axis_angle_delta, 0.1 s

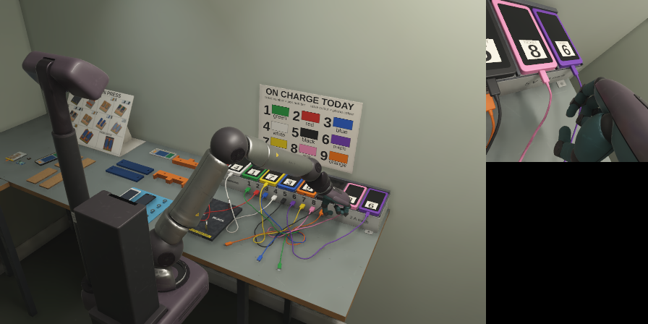R 569 -343 913, 0 -1 -100, 61 -79 0, 6, tips 18 32 107, 18 62 108, 6 43 74, -10 40 66, -21 39 59. Base. Camera -622 -645 1802, 76 43 -49, 49 -87 0

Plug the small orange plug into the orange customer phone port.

position: -3.4 4.8 -0.1; rotation: 0.00 0.00 1.00 18.5; thumb: 0.0 0.0 0.0; index: 0.0 0.0 -0.1; middle: 0.0 0.0 0.1; ring: 0.0 0.0 0.0; little: 0.1 0.0 -0.1
base: 0.0 0.0 0.0
